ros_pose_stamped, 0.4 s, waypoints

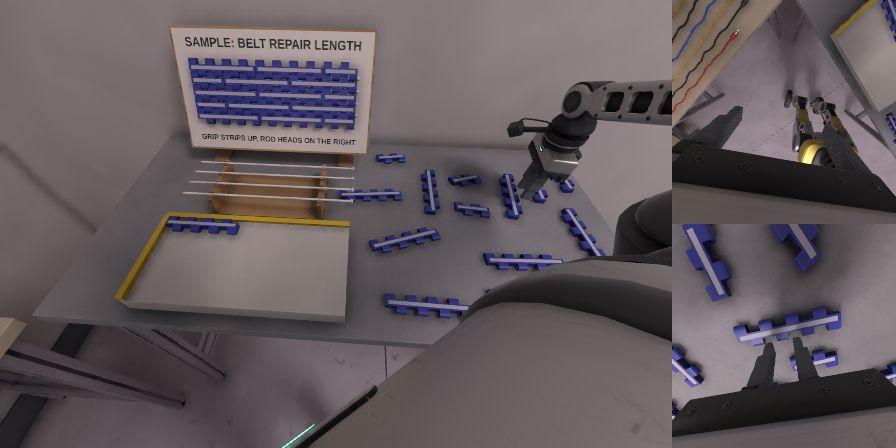R 269 -659 38, 0 0 -100, 71 -70 0, 26. L 270 300 371, 0 0 -100, 0 -100 0, 110. Base. Head -32 51. Camera 105 -40 483, 54 -33 -78, -53 -85 0
right_pose: {position: {x: 0.2693, y: -0.6587, z: 0.0384}, orientation: {x: -0.923, y: -0.385, z: 0.001, w: 0.001}}
right_gripper: {position: 0.0258}
left_pose: {position: {x: 0.2698, y: 0.2998, z: 0.3707}, orientation: {x: 1.000, y: 0.000, z: 0.000, w: 0.000}}
left_gripper: {position: 0.1100}
base: {forward: 0.0000, left: 0.0000, turn_left: 0.000}
head: {pan: -0.554, tilt: 0.889}

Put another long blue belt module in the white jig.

right_pose: {position: {x: 0.2686, y: -0.6583, z: 0.0264}, orientation: {x: -0.923, y: -0.385, z: 0.001, w: 0.001}}
left_pose: {position: {x: 0.2699, y: 0.2998, z: 0.3707}, orientation: {x: 1.000, y: 0.000, z: 0.000, w: 0.000}}
head: {pan: -0.552, tilt: 0.889}
